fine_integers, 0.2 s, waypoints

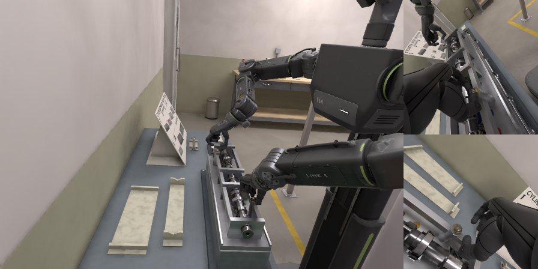R 432 -207 1034, 0 0 -100, 99 -14 0, 14, tips 14 21 90, 14 58 91, 5 36 62, -9 34 55, -18 33 50. L 396 117 1018, 0 -1 -100, 0 100 -1, 1, tips 18 -32 90, 15 -54 92, 5 -37 53, -9 -35 47, -18 -35 42. Base. Camera 679 625 1454, -19 -90 -40, -98 18 8
43189,-20664,103357,-23694,-20626,-84,1389,1399,2065,9027,1438,5802,9097,545,3625,6227,-868,3394,5528,-1813,3310,4972,39639,11651,101837,-10,-31412,112,56,1754,-3241,9039,1466,-5373,9235,527,-3740,5314,-868,-3542,4666,-1838,-3540,4241,0,0,0

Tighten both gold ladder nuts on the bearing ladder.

43045,-20687,103413,-23704,-20635,-81,1446,1316,2020,9032,1441,5796,9102,547,3627,6238,-872,3400,5490,-1745,3246,4958,39116,11586,101787,-137,-31380,72,198,1754,-3155,9036,1414,-5525,9238,528,-3748,5315,-887,-3558,4650,-1792,-3495,4280,-6,3,-1
